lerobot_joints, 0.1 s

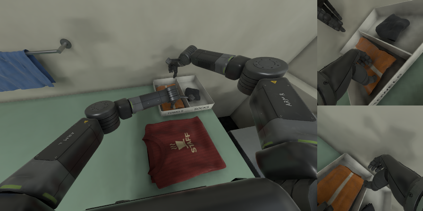R joints 95 29 -104 59 80 -40 28, 709 -206 148, 10 2 -99, 98 18 10, 43, tips 15 18 124, 21 76 125, 4 76 125, -12 77 121, -28 79 109. L joints 71 -10 -89 61 36 -63 64, 537 -176 31, 3 0 -100, -95 30 -3, 46, tips 15 -16 124, 21 -77 125, 4 -77 125, -13 -78 122, -28 -79 110. Torso joints 297. Base. Head -9 49. Camera 89 -14 582, 62 -10 -78, -15 -99 0
{"right_j1.pos": 94.5, "right_j2.pos": 29.3, "right_j3.pos": -104.5, "right_j4.pos": 58.8, "right_j5.pos": 79.6, "right_j6.pos": -39.8, "right_j7.pos": 28.0, "right_grip.pos": 45, "right_thumb_x.pos": 14.7, "right_thumb_y.pos": 17.6, "right_thumb_z.pos": 124.2, "right_index_x.pos": 20.7, "right_index_y.pos": 76.2, "right_index_z.pos": 125.2, "right_middle_x.pos": 4.3, "right_middle_y.pos": 76.1, "right_middle_z.pos": 125.0, "right_ring_x.pos": -12.3, "right_ring_y.pos": 76.7, "right_ring_z.pos": 121.3, "right_little_x.pos": -27.6, "right_little_y.pos": 78.8, "right_little_z.pos": 109.3, "left_j1.pos": 71.4, "left_j2.pos": -9.6, "left_j3.pos": -89.0, "left_j4.pos": 60.7, "left_j5.pos": 35.5, "left_j6.pos": -63.4, "left_j7.pos": 63.8, "left_grip.pos": 48, "left_thumb_x.pos": 14.9, "left_thumb_y.pos": -16.5, "left_thumb_z.pos": 124.3, "left_index_x.pos": 21.1, "left_index_y.pos": -77.1, "left_index_z.pos": 125.2, "left_middle_x.pos": 4.1, "left_middle_y.pos": -77.3, "left_middle_z.pos": 125.2, "left_ring_x.pos": -12.6, "left_ring_y.pos": -77.6, "left_ring_z.pos": 121.5, "left_little_x.pos": -27.8, "left_little_y.pos": -79.1, "left_little_z.pos": 109.6, "t1.pos": 297.1, "forward.pos": 0.0, "left.pos": 0.0, "turn_left.pos": 0.0, "pan.pos": -8.5, "tilt.pos": 48.6}

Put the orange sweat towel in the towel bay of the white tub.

{"right_j1.pos": 94.5, "right_j2.pos": 29.3, "right_j3.pos": -104.4, "right_j4.pos": 58.7, "right_j5.pos": 79.7, "right_j6.pos": -39.8, "right_j7.pos": 27.9, "right_grip.pos": 46, "right_thumb_x.pos": 14.5, "right_thumb_y.pos": 17.4, "right_thumb_z.pos": 124.4, "right_index_x.pos": 20.7, "right_index_y.pos": 76.3, "right_index_z.pos": 125.2, "right_middle_x.pos": 4.3, "right_middle_y.pos": 76.0, "right_middle_z.pos": 125.1, "right_ring_x.pos": -12.3, "right_ring_y.pos": 76.5, "right_ring_z.pos": 121.3, "right_little_x.pos": -27.8, "right_little_y.pos": 78.4, "right_little_z.pos": 109.5, "left_j1.pos": 70.7, "left_j2.pos": -9.7, "left_j3.pos": -89.3, "left_j4.pos": 59.9, "left_j5.pos": 34.9, "left_j6.pos": -62.6, "left_j7.pos": 63.9, "left_grip.pos": 47, "left_thumb_x.pos": 15.0, "left_thumb_y.pos": -17.4, "left_thumb_z.pos": 124.3, "left_index_x.pos": 21.0, "left_index_y.pos": -76.4, "left_index_z.pos": 125.2, "left_middle_x.pos": 4.1, "left_middle_y.pos": -76.6, "left_middle_z.pos": 125.1, "left_ring_x.pos": -12.5, "left_ring_y.pos": -77.1, "left_ring_z.pos": 121.5, "left_little_x.pos": -27.7, "left_little_y.pos": -79.0, "left_little_z.pos": 109.5, "t1.pos": 297.1, "forward.pos": 0.1, "left.pos": 0.0, "turn_left.pos": 0.0, "pan.pos": -8.5, "tilt.pos": 48.6}
